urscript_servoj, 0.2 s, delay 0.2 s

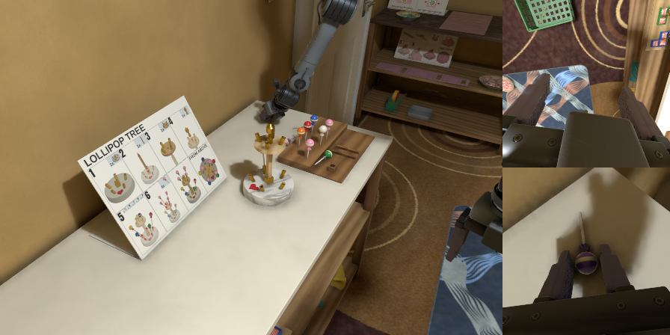R joints -12 36 -36 29 5 -34 -39, 27 -709 20, -18 -68 -71, -97 25 0, 38. L joints 18 2 2 84 7 -102 -9, 534 285 308, 0 0 -100, 0 -100 0, 94. Torso joints 740. Base. Camera 1113 354 814, -56 -60 -57, -73 68 1
servoj([-0.2041, 0.6367, -0.6201, 0.5005, 0.0940, -0.5900, -0.6772]) # right
rq_move(153) # right
servoj([0.3197, 0.0384, 0.0354, 1.4633, 0.1174, -1.7854, -0.1604]) # left
rq_move(0) # left
set_torso([0.740])
set_base([0.000, 0.000, 0.0000])

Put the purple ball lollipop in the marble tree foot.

servoj([-0.2020, 0.6366, -0.6199, 0.4961, 0.0929, -0.5863, -0.6773]) # right
rq_move(255) # right
set_base([0.000, 0.000, 0.0002])
